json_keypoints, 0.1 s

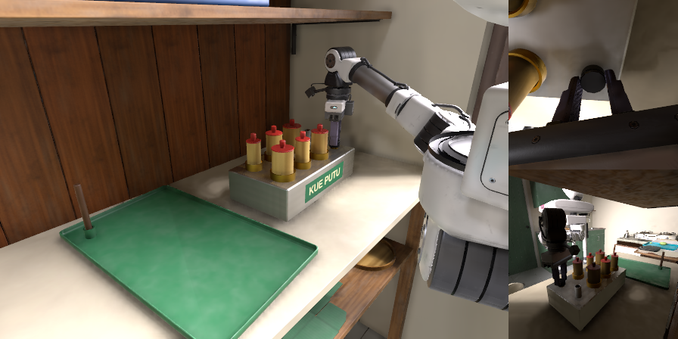R 755 -379 117, -1 0 -100, 51 -86 0, 31. Base. Camera 154 345 420, 75 -53 -40, -59 -81 -3
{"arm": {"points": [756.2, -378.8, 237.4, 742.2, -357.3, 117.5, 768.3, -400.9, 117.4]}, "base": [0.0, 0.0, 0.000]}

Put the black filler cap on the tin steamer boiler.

{"arm": {"points": [757.0, -377.7, 236.4, 739.3, -350.3, 116.5, 772.9, -405.7, 116.4]}}
